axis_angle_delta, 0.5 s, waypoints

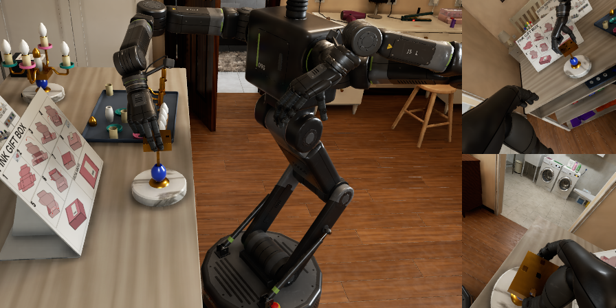R 478 43 1039, -24 10 -97, 40 92 -1, 70, tips 15 5 125, 23 90 126, 6 90 125, -10 43 56, -22 42 51. L 237 341 1184, 0 0 -100, -94 34 0, 96, tips 15 12 123, 21 -106 124, 4 -106 125, -13 -107 122, -28 -104 102. Base. Camera 906 1029 1652, -48 -70 -52, -84 54 5

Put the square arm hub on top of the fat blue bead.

right position: 0.0 0.0 -5.0; gripper: 5.6; thumb: 0.2 3.3 -0.4; index: -0.1 -1.6 -0.1; middle: -0.1 -1.7 -0.2; ring: 0.1 -0.1 0.0; little: 0.0 0.0 0.0
left position: 0.0 0.0 0.0
base: 0.0 -0.1 0.0
